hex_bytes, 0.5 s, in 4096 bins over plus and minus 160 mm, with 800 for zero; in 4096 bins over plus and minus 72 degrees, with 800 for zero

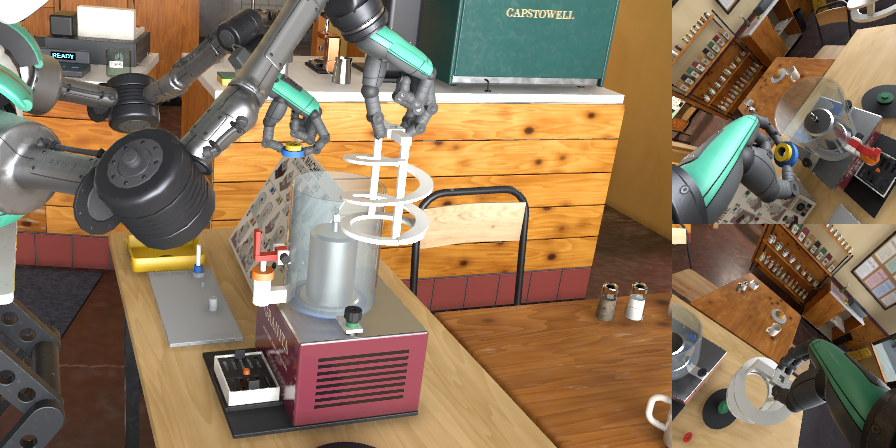R 94 258 1033, 0 100 0, 95 0 32, 18, tips 16 32 124, 24 65 125, 7 65 125, -10 43 56, -22 41 51. L -38 399 1354, -1 100 1, -100 -2 7, 20, tips 17 -22 107, 17 -69 108, 6 -45 64, -10 -42 57, -22 -41 52. Base. Camera 790, 3 36 93, 100 -8 0

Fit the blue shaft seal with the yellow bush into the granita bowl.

800800800800800800F757ED7F580B800800800800800800800800800800800800AC64408CA7FF7FA8C3F35800800800800800800800800800800800800800800800800800800
